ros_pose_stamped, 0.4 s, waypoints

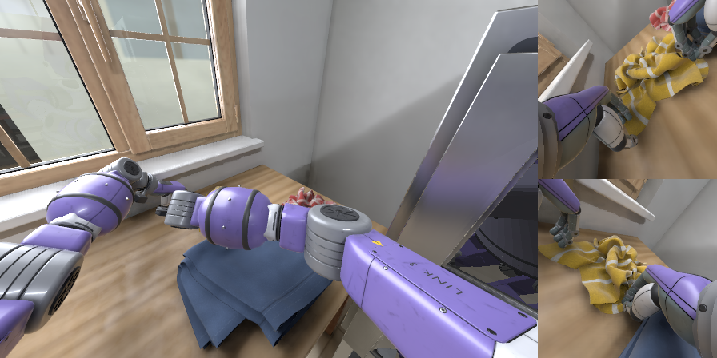R 616 75 816, 8 0 -100, 88 -47 8, 0, tips 15 49 120, 19 57 126, 4 54 124, -13 51 122. L 730 231 823, 9 6 -99, -67 74 -1, 30, tips 15 -25 124, 21 -70 125, 4 -70 125, -12 -70 122. Base. Head -9 31. Camera 198 -13 1249, 84 -13 -52, -15 -99 0
right_pose: {position: {x: 0.6164, y: 0.0753, z: 0.8161}, orientation: {x: 0.857, y: 0.514, z: 0.035, w: 0.023}}
right_gripper: {position: 0.0000}
right_thumb: {thumb_x: 0.0147, thumb_y: 0.0486, thumb_z: 0.1201}
right_index: {index_x: 0.0191, index_y: 0.0574, index_z: 0.1255}
right_middle: {middle_x: 0.0042, middle_y: 0.0542, middle_z: 0.1241}
right_ring: {ring_x: -0.0125, ring_y: 0.0509, ring_z: 0.1219}
left_pose: {position: {x: 0.7298, y: 0.2306, z: 0.8225}, orientation: {x: -0.359, y: 0.932, z: 0.013, w: 0.052}}
left_gripper: {position: 0.0301}
left_thumb: {thumb_x: 0.0150, thumb_y: -0.0246, thumb_z: 0.1243}
left_index: {index_x: 0.0213, index_y: -0.0696, index_z: 0.1254}
left_middle: {middle_x: 0.0036, middle_y: -0.0697, middle_z: 0.1252}
left_ring: {ring_x: -0.0124, ring_y: -0.0700, ring_z: 0.1219}
base: {forward: 0.0000, left: 0.0000, turn_left: 0.000}
head: {pan: -0.149, tilt: 0.549}

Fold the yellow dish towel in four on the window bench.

right_pose: {position: {x: 0.6165, y: 0.0744, z: 0.8131}, orientation: {x: 0.858, y: 0.513, z: 0.033, w: 0.023}}
right_thumb: {thumb_x: 0.0188, thumb_y: 0.0646, thumb_z: 0.1112}
right_index: {index_x: 0.0201, index_y: 0.0398, index_z: 0.1183}
right_middle: {middle_x: 0.0048, middle_y: 0.0475, middle_z: 0.1208}
right_ring: {ring_x: -0.0125, ring_y: 0.0508, ring_z: 0.1219}
left_pose: {position: {x: 0.7304, y: 0.2305, z: 0.8173}, orientation: {x: -0.359, y: 0.932, z: 0.014, w: 0.052}}
left_gripper: {position: 0.0316}
left_thumb: {thumb_x: 0.0152, thumb_y: -0.0237, thumb_z: 0.1243}
left_index: {index_x: 0.0213, index_y: -0.0702, index_z: 0.1254}
left_middle: {middle_x: 0.0037, middle_y: -0.0703, middle_z: 0.1251}
left_ring: {ring_x: -0.0124, ring_y: -0.0706, ring_z: 0.1218}
base: {forward: -0.0001, left: 0.0001, turn_left: 0.000}
